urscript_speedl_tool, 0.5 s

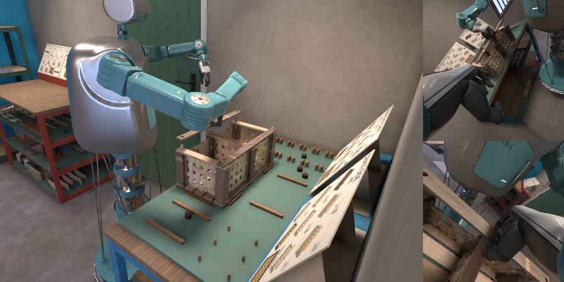R 5 436 1077, 0 100 0, -80 0 60, 15, tips 17 26 107, 17 66 108, 6 45 63. L -34 376 1520, 0 100 0, -36 0 93, 25, tips 17 -19 107, 17 -75 107, 6 -43 74. Base. Camera 655, 1 43 91, 100 -2 0

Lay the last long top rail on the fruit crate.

speedl(in_tool([0.006, 0.000, 0.022, 0.00, 0.00, 0.00]), a=5) # right
rq_move(255) # right
set_thumb([0.000, 0.000, 0.000]) # right
set_index([0.000, 0.000, 0.000]) # right
set_middle([0.000, 0.000, 0.000]) # right
speedl(in_tool([0.000, 0.000, 0.000, 0.00, 0.00, 0.00]), a=5) # left
rq_move(188) # left
set_thumb([0.000, 0.000, 0.000]) # left
set_index([0.000, 0.000, 0.000]) # left
set_middle([0.000, 0.000, 0.000]) # left
set_base([0.000, 0.000, 0.000])
